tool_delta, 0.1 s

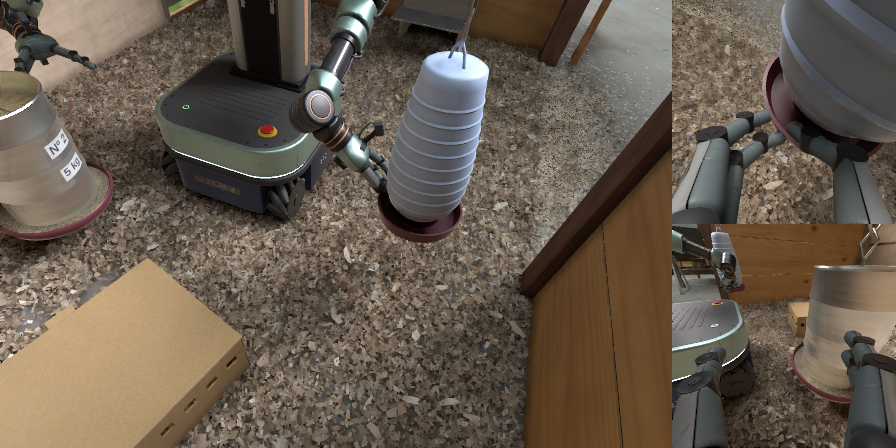R -647 498 873, 68 19 -71, -71 -6 -70, 126, tips 0 -75 146, 12 74 147, -12 74 147. L 150 571 598, 74 65 -16, -3 -20 -98, 8, tips 0 12 141, 12 -21 146, -12 -4 142. Camera 825, 4 76 65, 100 -6 0

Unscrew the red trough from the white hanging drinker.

R500500500 L510493505483500510492t500490494i500500500m500512495
